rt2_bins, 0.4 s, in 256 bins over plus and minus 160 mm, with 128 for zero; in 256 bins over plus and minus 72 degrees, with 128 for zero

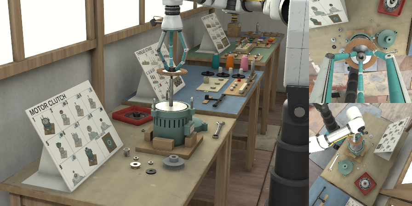R 480 -196 327, -1 0 -100, -66 -75 0, 28, tips 0 -19 198, 19 11 199, -18 11 199. Base. Camera 59 1417 696, 28 -91 -29, -96 -29 1

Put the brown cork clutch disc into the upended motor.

0 128 129 102 128 128 128 236 128 127 129 127 129 128 128 128 128 128 128 128
